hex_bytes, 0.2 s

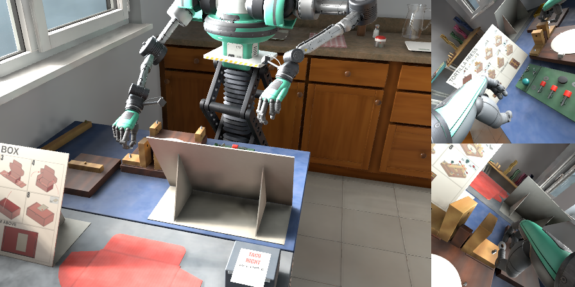R -312 704 1302, -7 97 -24, -25 -25 -93, 8, tips 18 31 107, 18 62 108, 6 45 65, -10 42 58, -22 41 52. L 183 575 1293, 1 100 0, 68 0 74, 35, tips 15 -22 124, 24 -71 125, 6 -72 126, -10 -40 66, -21 -39 60. Base. Camera 1542, 0 46 89, 100 0 0

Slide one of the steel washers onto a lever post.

7F87E787E800800800FFF800800800800800800800800800800800800800800800800800800800800800A3C800800800800800800800800800800800800800800800800800800
